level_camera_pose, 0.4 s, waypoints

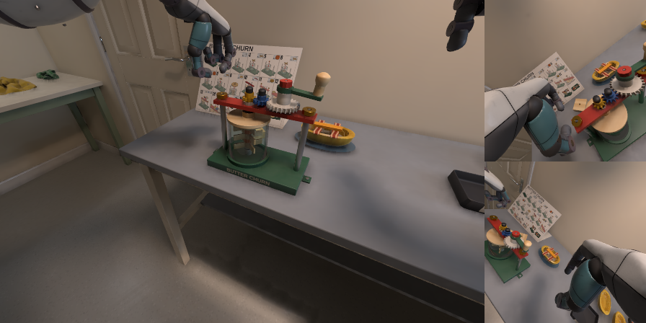R 299 26 287, 0 100 1, 14 -1 99, 31, tips 21 23 153, 22 93 155, 9 54 93. L -69 126 522, 0 100 2, -55 1 -83, 21, tips 24 -29 133, 26 -87 135, 9 -54 92. Base. Camera 369, 0 61 79, 100 0 0
R575506322500600501514499599031t500500500i500500500m500500500 L483532380500600502445501417021t500500500i500500500m500500500 B500500500

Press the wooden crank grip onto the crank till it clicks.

R578505319500600500514500599030 L483532381500600502444502417021m500499500
